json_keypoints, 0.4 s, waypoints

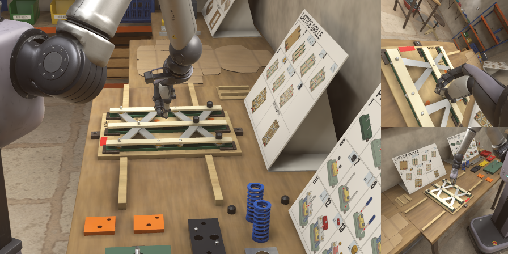R 437 -145 88, 0 -1 -100, 65 76 -1, 9, tips 13 29 105, 20 50 105, 5 51 106, -8 35 49. Base. Camera -737 -766 628, 83 39 -40, 43 -90 1
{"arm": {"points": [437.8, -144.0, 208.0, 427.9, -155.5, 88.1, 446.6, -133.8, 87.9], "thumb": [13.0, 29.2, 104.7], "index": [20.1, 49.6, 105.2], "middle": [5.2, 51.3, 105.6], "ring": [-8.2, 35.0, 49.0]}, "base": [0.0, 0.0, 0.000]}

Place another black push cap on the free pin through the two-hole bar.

{"arm": {"points": [458.8, -65.0, 188.6, 453.2, -74.3, 68.7, 463.2, -56.9, 68.6], "thumb": [13.5, 35.4, 103.3], "index": [19.9, 47.3, 104.5], "middle": [5.2, 47.4, 104.2], "ring": [-8.2, 35.1, 48.9]}, "base": [0.0, -0.2, 0.000]}
